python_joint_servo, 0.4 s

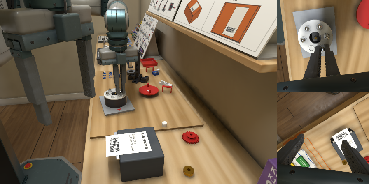R joints 98 73 -81 131 -77 101 -84, 423 -371 246, 0 0 -100, 59 80 0, 97. L joints 85 14 -93 105 84 -87 16, 519 -27 87, 0 0 -100, 97 25 0, 10. Torso joints 691. Camera 522 -689 433, 9 88 -47, 99 -10 0
right.servo_j([1.710, 1.268, -1.405, 2.290, -1.344, 1.763, -1.458])
right.gripper.move(0.097)
left.servo_j([1.482, 0.243, -1.624, 1.835, 1.466, -1.524, 0.276])
left.gripper.move(0.010)
torso.move(0.691)

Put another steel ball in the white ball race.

left.servo_j([1.470, 0.247, -1.629, 1.844, 1.445, -1.512, 0.281])
left.gripper.move(0.008)
